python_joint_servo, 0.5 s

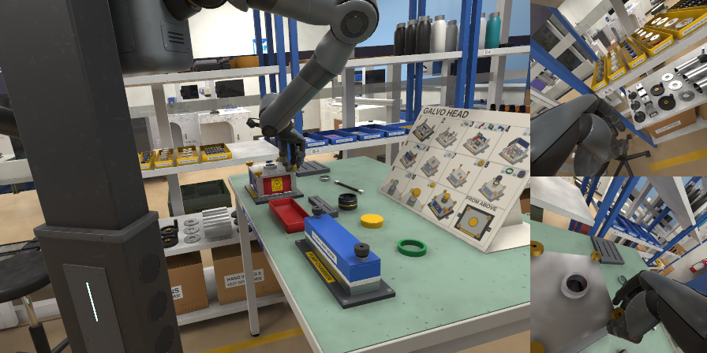R joints 25 73 -82 118 -2 -59 111, 435 -270 107, -1 -1 -100, 95 -32 0, 25, tips 17 26 124, 25 67 124, 6 68 125, -13 43 58. L joints -39 49 -24 121 -19 -59 96, 301 375 88, 0 -1 -100, -71 -70 1, 12, tips 16 -32 123, 25 -61 124, 6 -61 125, -13 -40 67. Torso joints 860. Base. Camera -589 -522 377, 91 31 -28, 30 -95 -8
right.servo_j([0.445, 1.282, -1.430, 2.062, -0.038, -1.030, 1.939])
right.gripper.move(0.025)
right.move_thumb(0.017, 0.026, 0.124)
right.move_index(0.025, 0.067, 0.124)
right.move_middle(0.006, 0.068, 0.125)
right.move_ring(-0.013, 0.043, 0.058)
left.servo_j([-0.689, 0.863, -0.411, 2.106, -0.329, -1.028, 1.679])
left.gripper.move(0.012)
left.move_thumb(0.016, -0.032, 0.123)
left.move_index(0.025, -0.061, 0.124)
left.move_middle(0.006, -0.061, 0.125)
left.move_ring(-0.013, -0.040, 0.067)
torso.move(0.860)
base.move(0.000, 0.000, 0.000)

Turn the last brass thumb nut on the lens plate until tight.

right.servo_j([0.655, 1.435, -1.622, 1.808, -0.278, 0.051, 1.340])
right.gripper.move(0.026)
right.move_thumb(0.017, 0.025, 0.124)
right.move_index(0.025, 0.068, 0.124)
right.move_middle(0.006, 0.067, 0.124)
right.move_ring(-0.013, 0.040, 0.065)
left.servo_j([-0.687, 0.863, -0.411, 2.105, -0.328, -1.029, 1.679])
left.move_middle(0.006, -0.061, 0.124)
base.move(0.000, 0.000, -0.001)
